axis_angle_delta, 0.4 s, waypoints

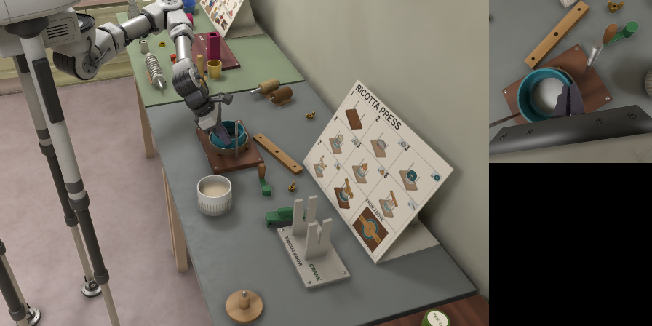R 559 -287 70, 42 -27 -87, -54 -84 0, 4. Base. Camera -62 -1362 989, 42 65 -63, 85 -53 0

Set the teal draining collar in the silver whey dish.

position: 0.0 0.0 -1.1; rotation: -0.59 -0.76 0.28 0.1; gripper: 0.0
base: 0.0 0.0 0.0
